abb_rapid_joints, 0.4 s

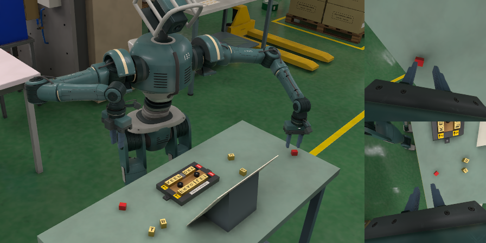R joints 72 88 -60 136 -82 98 120, 291 -327 261, 0 1 -100, 95 33 0, 28. L joints 62 79 -85 88 85 -67 -17, 396 502 59, 0 0 -100, -45 -89 0, 39. Torso joints 495. Base. Camera 1511 -843 1163, -72 47 -52, 52 85 6
T_ROB_R: MoveAbsJ [72.1,88.0,-60.3,136.2,-81.6,98.3,119.7], vmax, fine, tool0;
T_ROB_R: g_MoveTo 28.2;
T_ROB_L: MoveAbsJ [62.2,78.9,-85.3,88.1,85.1,-67.4,-16.8], vmax, fine, tool0;
T_ROB_L: g_MoveTo 39.5;
Set_torso [494.9];
Set_base [0.0,0.0,0.0];

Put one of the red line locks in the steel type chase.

T_ROB_L: MoveAbsJ [61.7,78.7,-84.6,84.0,87.0,-67.1,-19.3], vmax, fine, tool0;
